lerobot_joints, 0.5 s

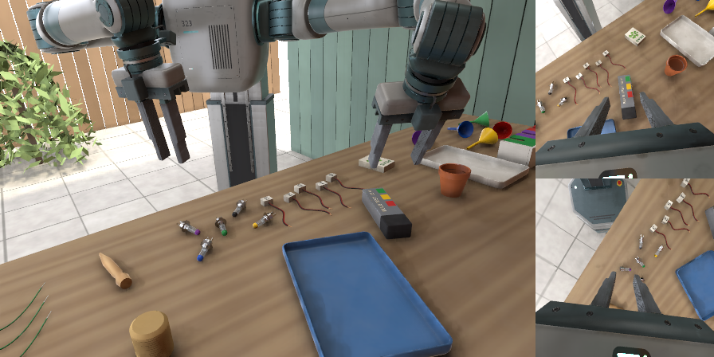R joints 93 -3 -86 62 -81 94 -99, 638 127 175, -13 7 -99, 26 96 3, 40. L joints 99 56 -108 63 112 -110 26, 552 536 150, -48 -16 -86, -32 95 0, 70. Torso joints 690. Camera 1232 487 416, -87 -26 -41, -26 96 -6
{"right_j1.pos": 92.6, "right_j2.pos": -3.0, "right_j3.pos": -86.0, "right_j4.pos": 62.2, "right_j5.pos": -81.3, "right_j6.pos": 94.1, "right_j7.pos": -98.8, "right_grip.pos": 31, "left_j1.pos": 98.9, "left_j2.pos": 55.9, "left_j3.pos": -108.2, "left_j4.pos": 63.2, "left_j5.pos": 112.1, "left_j6.pos": -110.0, "left_j7.pos": 26.0, "left_grip.pos": 55, "t1.pos": 690.0}

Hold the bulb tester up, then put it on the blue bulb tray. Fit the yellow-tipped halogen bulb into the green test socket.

{"right_j1.pos": 85.7, "right_j2.pos": -14.1, "right_j3.pos": -85.2, "right_j4.pos": 49.1, "right_j5.pos": -79.0, "right_j6.pos": 87.6, "right_j7.pos": -82.2, "right_grip.pos": 31, "left_j1.pos": 91.6, "left_j2.pos": 52.0, "left_j3.pos": -107.5, "left_j4.pos": 54.6, "left_j5.pos": 110.4, "left_j6.pos": -105.6, "left_j7.pos": 20.2, "left_grip.pos": 54, "t1.pos": 690.0}
